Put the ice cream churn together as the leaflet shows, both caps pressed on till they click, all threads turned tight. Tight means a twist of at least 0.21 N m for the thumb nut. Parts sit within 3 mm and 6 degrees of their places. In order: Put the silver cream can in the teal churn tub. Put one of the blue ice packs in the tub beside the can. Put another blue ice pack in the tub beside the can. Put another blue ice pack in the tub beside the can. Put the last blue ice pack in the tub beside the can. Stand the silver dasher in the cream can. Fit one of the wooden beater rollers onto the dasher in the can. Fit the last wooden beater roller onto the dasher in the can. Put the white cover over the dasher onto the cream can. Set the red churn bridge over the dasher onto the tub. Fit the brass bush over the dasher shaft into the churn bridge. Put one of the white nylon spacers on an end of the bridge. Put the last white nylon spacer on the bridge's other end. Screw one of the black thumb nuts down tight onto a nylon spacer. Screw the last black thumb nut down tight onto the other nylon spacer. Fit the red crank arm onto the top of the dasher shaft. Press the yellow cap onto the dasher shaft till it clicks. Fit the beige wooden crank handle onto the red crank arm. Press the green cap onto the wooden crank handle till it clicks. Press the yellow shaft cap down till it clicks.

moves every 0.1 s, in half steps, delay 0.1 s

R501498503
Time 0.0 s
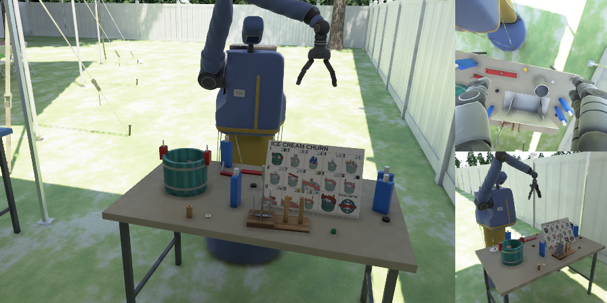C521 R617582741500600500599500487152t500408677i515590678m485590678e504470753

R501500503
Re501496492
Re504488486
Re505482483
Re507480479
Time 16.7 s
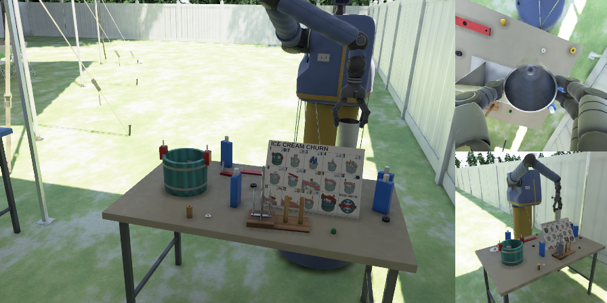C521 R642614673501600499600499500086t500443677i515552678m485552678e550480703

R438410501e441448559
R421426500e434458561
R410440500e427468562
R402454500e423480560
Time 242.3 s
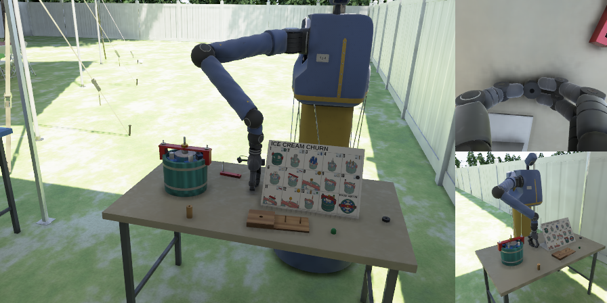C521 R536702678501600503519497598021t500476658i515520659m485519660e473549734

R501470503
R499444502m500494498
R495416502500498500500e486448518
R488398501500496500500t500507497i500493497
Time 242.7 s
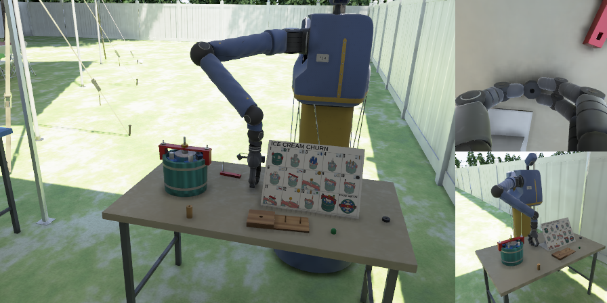C521 R536696678501600503519497598020t500477658i515520660m485519660e472546736

R478392501500494500500t500508497m500493497
R466394503502494501500
R453398503502494501500t500509496i500492497
R442402503502494501500e476448555
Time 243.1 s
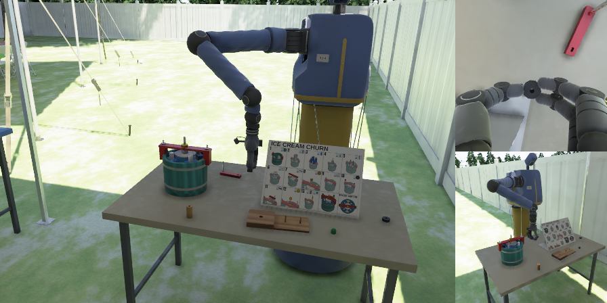C521 R531675678501600502515498599020t500477658i515520660m485519660e467534744

R434412506502494501500e477450558
R426418505502492501500
R420428504502492501500
R413432503502492501500
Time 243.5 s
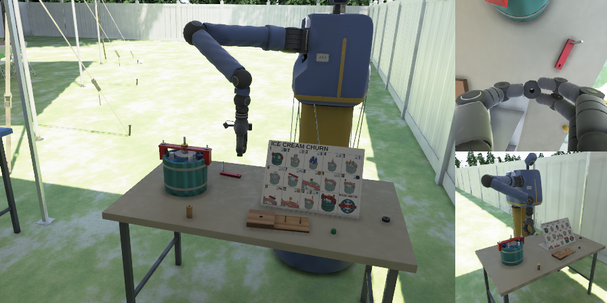C521 R517657679501600502510498599020t500477658i515520660m485519660e462523757

R411440504502492501500
R406444505502492501500e485484554
R404448506501492503500e489480550
R404452506501492503500e490488543
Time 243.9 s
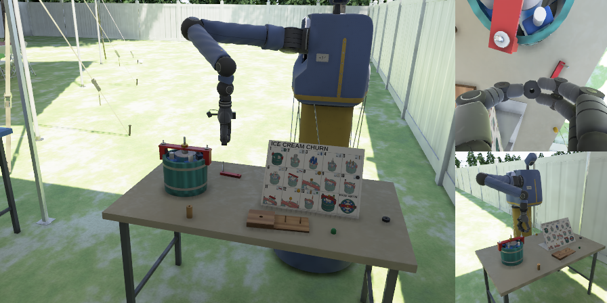C521 R497644680501600503504497600020t500477658i515520660m485519660e458519770

R402452505501492503500e490490542
R400454504500490500500e494488534
R402458505500490500500
R399458506501492503500
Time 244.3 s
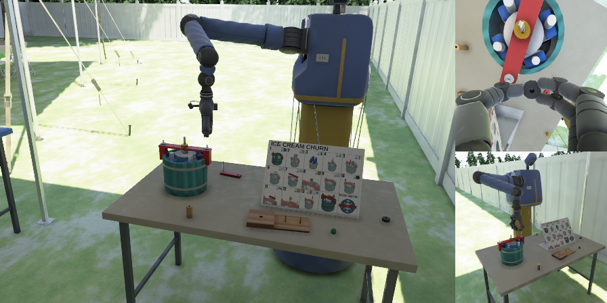C521 R476635681501600503498497600020t500477658i515520660m485519660e456516780

R399462506501492503500
R397466505501492503500
R397476505501490503500e501496498
R397488505499490502500e502494496
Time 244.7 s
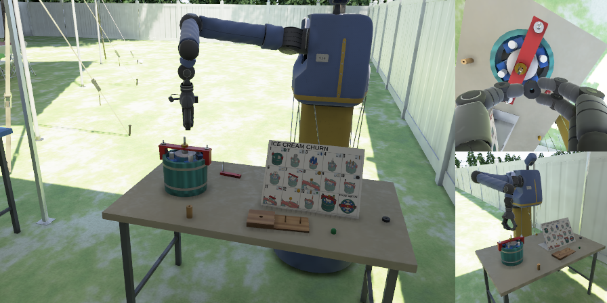C521 R454627682501600503491497600020t500477658i515520660m485519660e455515784

R406516505499492502500
R425544506501494503500
R457556503500496504500
R485550500498498504500
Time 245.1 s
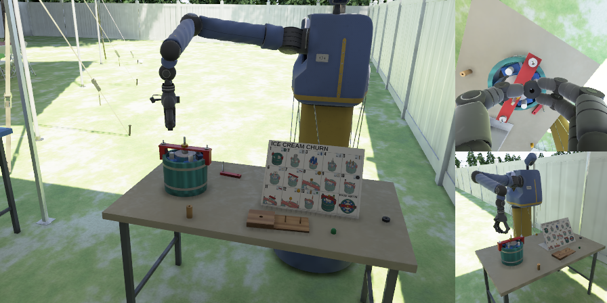C521 R434631683501600504485497599020t500477658i515520660m485519660e455516782

R499530502
R505510502
hold
hold
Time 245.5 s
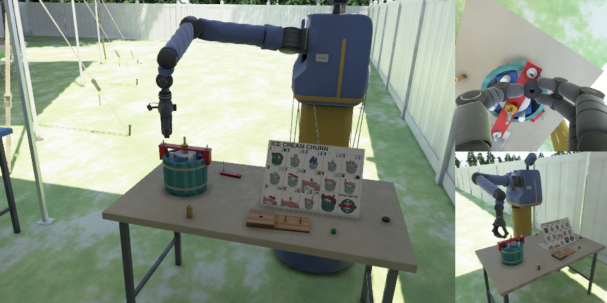C521 R431638683500600503484497599020t500477658i515520660m485519660e455519782

hold
R502498501
R497500501
R495502502
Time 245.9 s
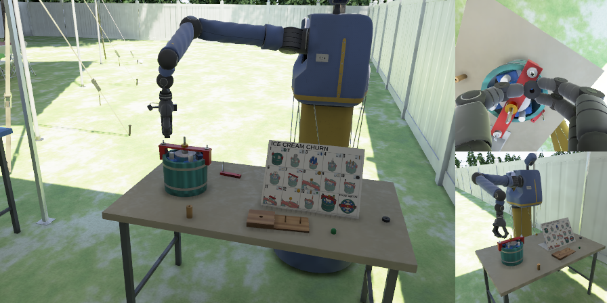C521 R431638682499600503485497599020t500477658i515520660m485519660e455519782

R495502502
R496502500
R494504499
R493504501
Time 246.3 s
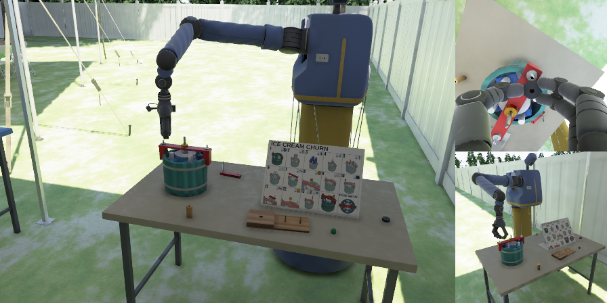C521 R430639682499600503484497599020t500477658i515520660m485519660e455519781

R493504501
R493504501
R496504500
R497504501
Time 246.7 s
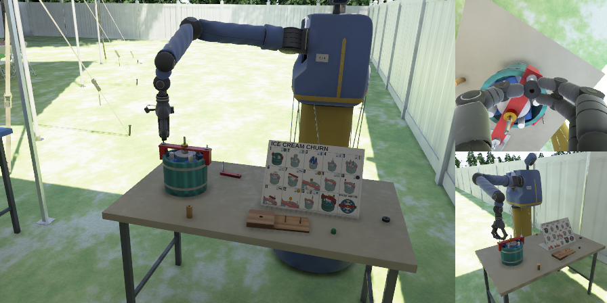C521 R427641682499600503484497599020t500477658i515520660m485519660e455520780

R502506501
R504506502
R504508502
R501508503
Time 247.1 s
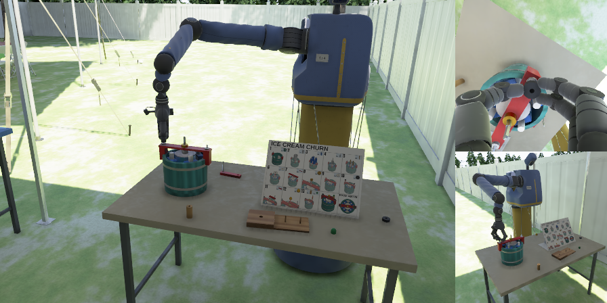C521 R427643682499600503485497599020t500477658i515520660m485519660e455521779

R504494502
R504492502i500492497m500494499
hold
hold
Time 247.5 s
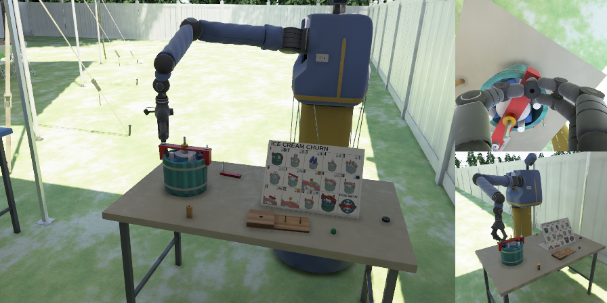C521 R427643682499600503485497599020t500477658i515520660m485519660e455521779

R504496502
hold
hold
R502490501
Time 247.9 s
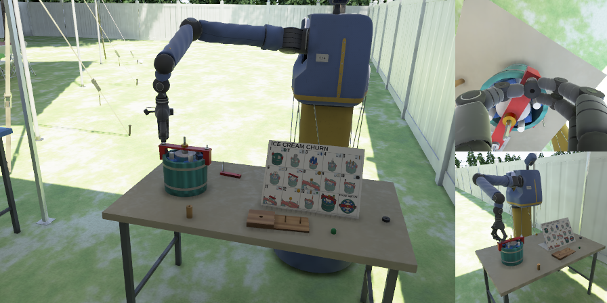C521 R427643682499600503485497599020t500477658i515520660m485519661e455521779

R502484501
R504486502m500493497
hold
hold
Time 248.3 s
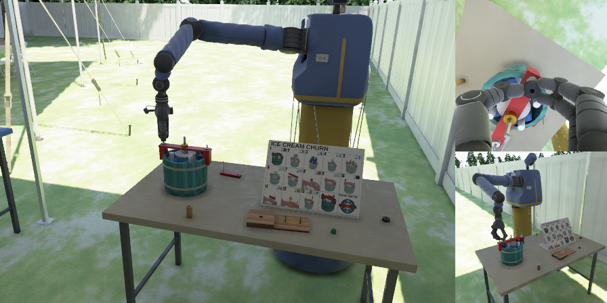C521 R427642682499600503485497599020t500477658i515520660m485519661e455520780

hold
R512476503
R521462507
R527474508
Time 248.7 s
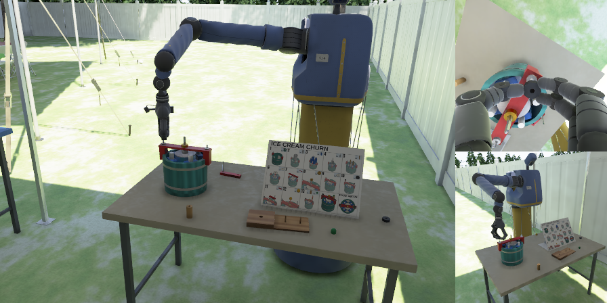C521 R428639682499600503485497599020t500477658i515520660m485519661e455520780

R527502508
R518510504
R508506501
hold
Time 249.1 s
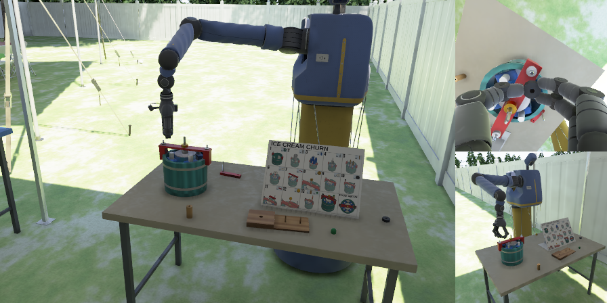C521 R432639683499600503484497599020t500477658i515520660m485519661e455520783

hold
hold
hold
hold
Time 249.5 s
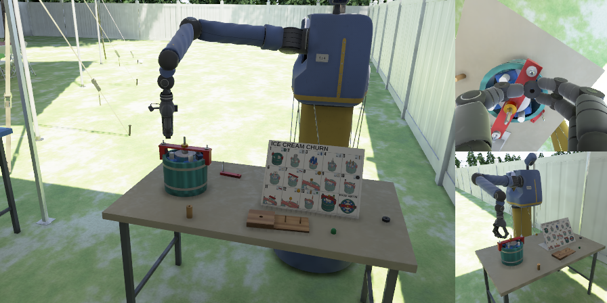C521 R432639683499600503485497599020t500477658i515520660m485519661e455520783

R503496503
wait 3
R502496501
R497498501
R494500499499500502500
R492502499
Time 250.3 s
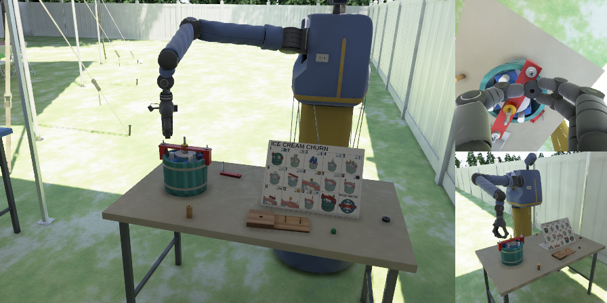C521 R431639683499600503485497599020t500477658i515520660m485519661e455520783

R491500500t500508497m500492496
R491500500
R492500499
R492500499
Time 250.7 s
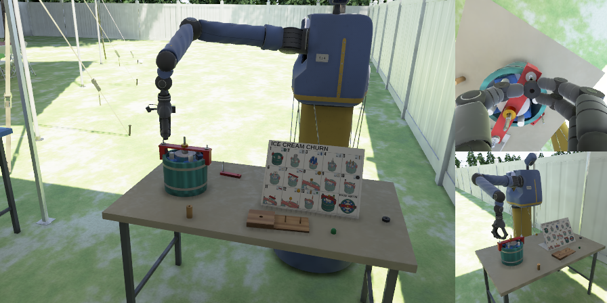C521 R429641683499600503484497599020t500477658i515520660m485518660e455521782

R492500499
R494500499
R496502500
R499504502
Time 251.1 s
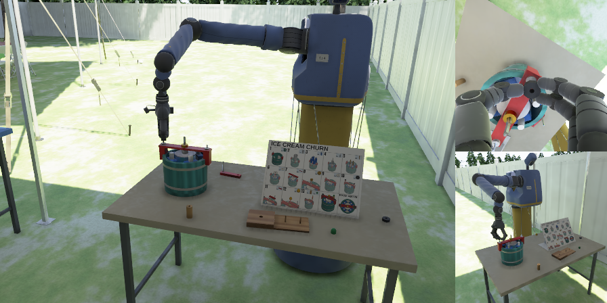C521 R427641682499600503485497599020t500477658i515520660m485518660e455521780

R501506503
R504508502
R504508502
R504508502
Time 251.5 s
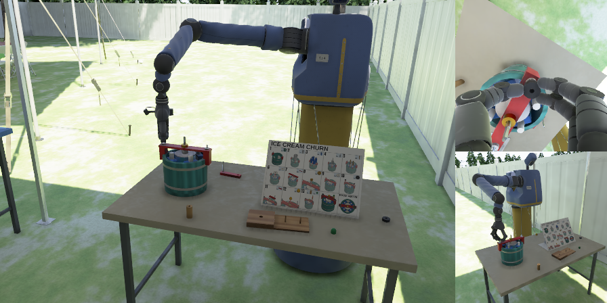C521 R427644682499600503485497599020t500477658i515520660m485518660e455522780

R501508503
R501508503
R504504502
R504496502
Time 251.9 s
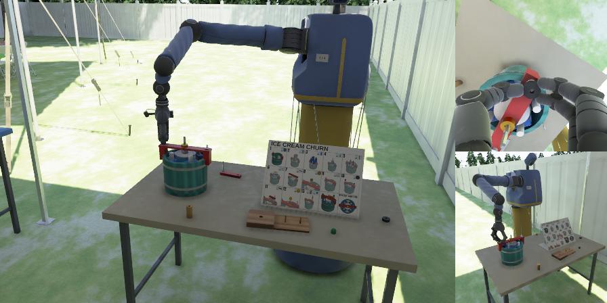C521 R427646682499600503485497599020t500477658i515520659m485518660e455523779

hold
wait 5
R504496502500506500500
R504496502499540502500
R502496501498578504500
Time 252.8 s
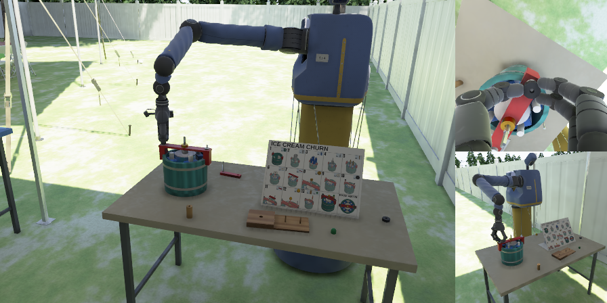C521 R427646682499600503486497599020t500477658i515520660m485518660e455523780

R503496503498598504500
R503496503498602504500e501512494
R503496503498602504500
R504496502498600504500
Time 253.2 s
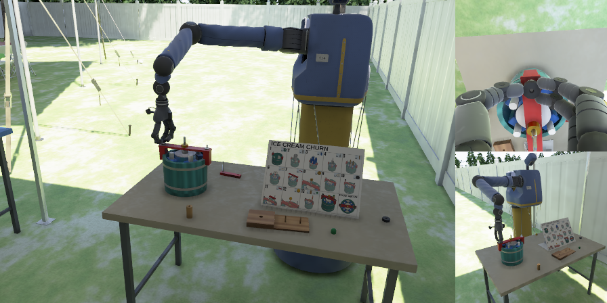C521 R426646682499600502548499588020t500477658i515519659m485518660e455525781

R503496503498602504500
R505496504498602504500
R505496504498600504500e501512494
R505496504498600504500
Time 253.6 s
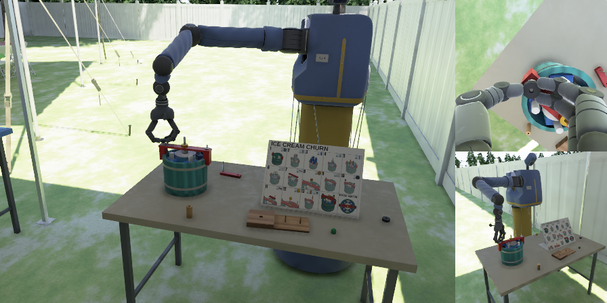C521 R426646682498600502595501533020t500476659i515519659m485518660e454529782

R505496502498602504500t500510496m500494498
R505496504498602504500
R505498504497602503500e502512496
R505496502498602504500
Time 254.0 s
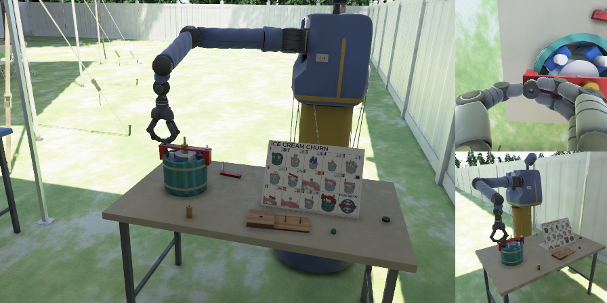C521 R426646682498600503592502461020t500476659i515519659m485518660e454531782

R507496503498600504500
R507498503498600504500
R507496503498602504500e500510491
R506496501498602504500e500508491
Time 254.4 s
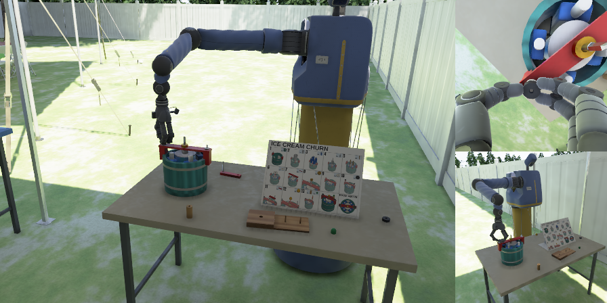C521 R426646683498600502542503409020t500476659i515519659m485518660e454533783

R508498501498600504500
R508498501498602504500
R506498501498602504500e500512491
R506496501498600504500
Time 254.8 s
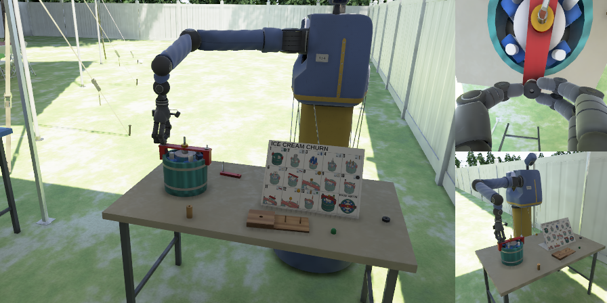C521 R426646683499600503469502405020t500477659i515519659m485519661e454535783

R507496499498600504500
R507498499498600504500
R505498498498600504500
R505496498498600504500e502506490
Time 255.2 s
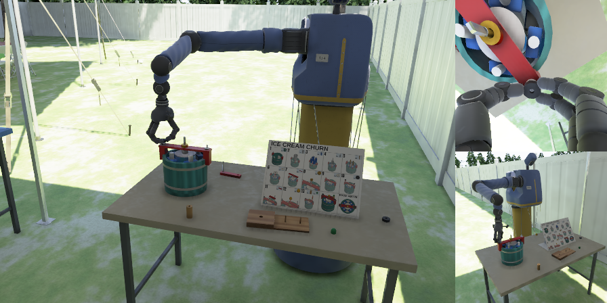C521 R427646683499600503413500451019t500477659i515519659m485519661e454537783

R504496500498576504500
R504496500499536502500
hold
hold
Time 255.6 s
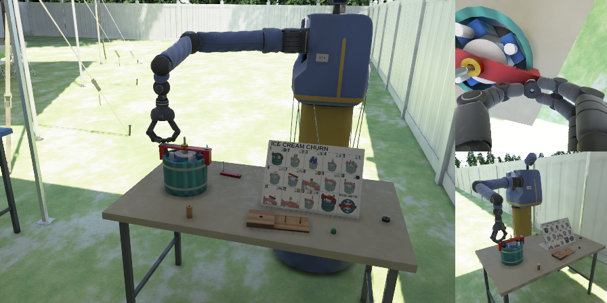C521 R427646683499600503400499501019t500477659i515520659m485519661e454538783

Rt500506497i500495498m500495498
R503496499t500502499i500498499m500498499
Rt500499500i500501500m500501500e501492487
R502498501500490500500t500498500i500502500m500502500
R503496499500458500500t500497500i500503500m500503500
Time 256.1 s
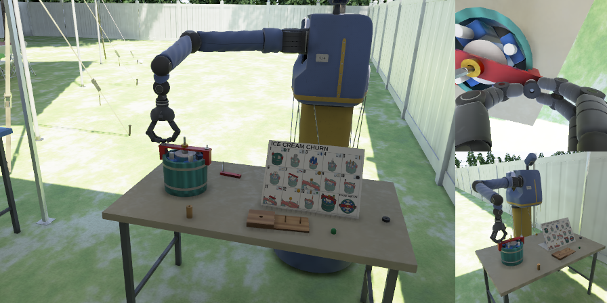C521 R427646682499600503400499501022t500476659i515521660m485520661e454537783

R502498501501422498500t500496500i500504500m500505500e502492490
R504496502502404496500t500493500i500506500m500509499
R504494502502402496500t500496500
R504496502501404498500t500499500m500504499e501492492
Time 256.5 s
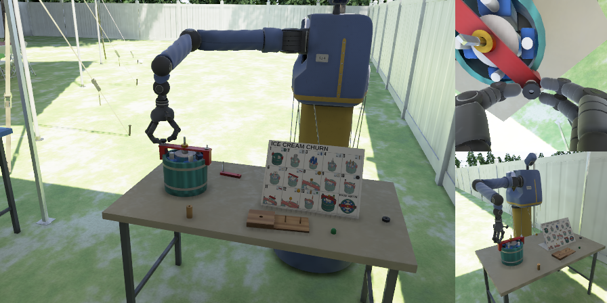C521 R427646682499600503415501447034t500470659i515526660m485527661e454535783

R502496501501404498500m500500499
R502496501502404496500m500499500
R503498503502404496500
R503496503501402498500
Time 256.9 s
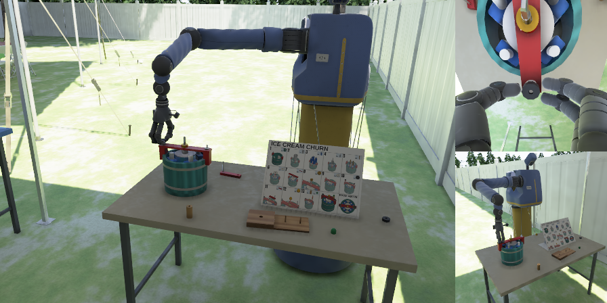C521 R427646682499600503469502405036t500470659i515528660m485529660e454533782

R503496503501402498500e502486490
R504496502502400496500
R503494499502398496500
R502498501501398498500
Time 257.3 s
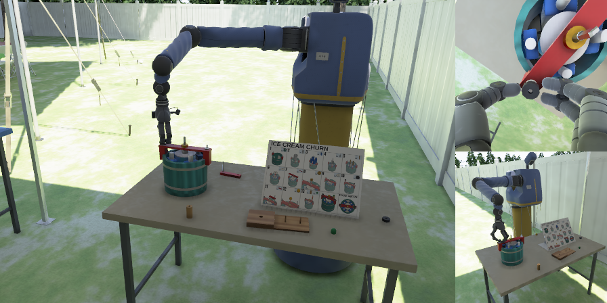C521 R427646682499600502540503409036t500470659i515528660m485528660e454530782

R501496503501400498500e505492489
R503496503502398496500
R504494502502398496500
R504492502501398498500
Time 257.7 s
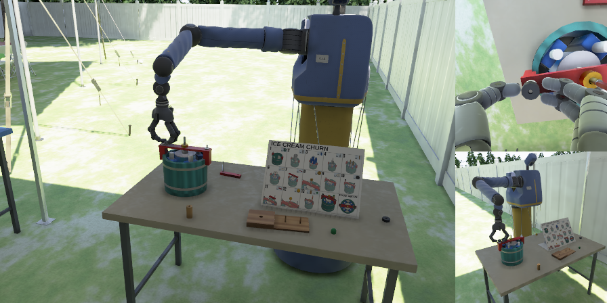C521 R426646682499600502592502460036t500470659i515528660m485528660e454528781

R504496502501398498500e504488482
R504498502502400496500
R502496501502400496500
R503498503501404498500
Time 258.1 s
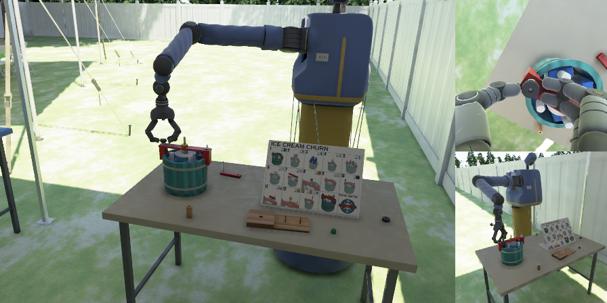C521 R427646682499600503595500532036t500470659i515528660m485528660e455525781

R502494501501408498500
R504496502501408498500
R504496502501404498500
R504496502501400498500
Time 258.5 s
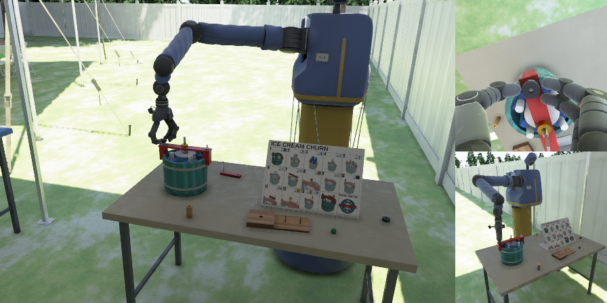C521 R427646682499600502552499585036t500470659i515528660m485528660e455524780

R502496501502398496500e505486483
R502496501502400496500
R502494501501400498500
R503496503501398498500
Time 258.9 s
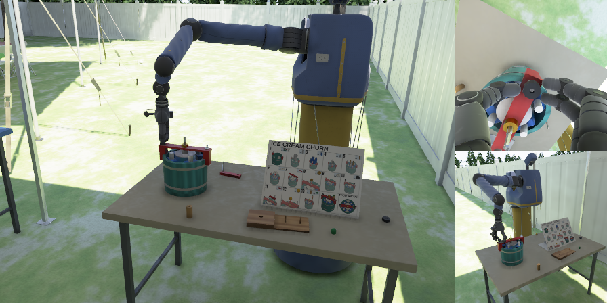C521 R426646682499600502481497598036t500470659i515528660m485528660e455521779

R503496503502398496500e506484481
R504496502502398496500
R504494502501398498500
R504496502501398498500
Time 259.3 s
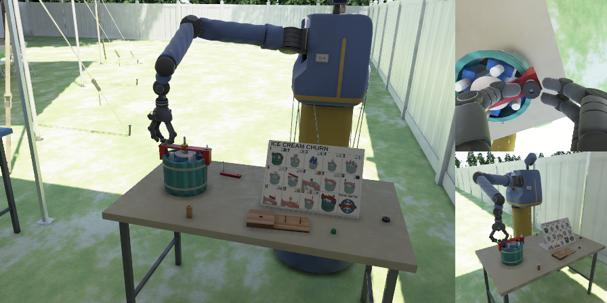C521 R427646682499600502420498559036t500470659i515528660m485528660e456518778

R504496502501418498500e506486481
R502496501501458498500
hold
hold
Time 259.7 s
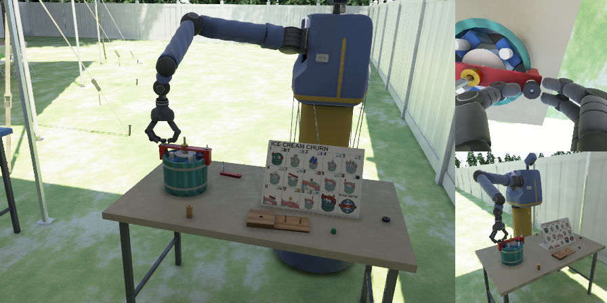C521 R426646682499600502401498516036t500470659i515528660m485528660e457514777

hold
R505494502t500505500i500495500m500495500
R505492504e498514499
Ri500495500m500495500e496524498
Rt500503500i500495500m500495500
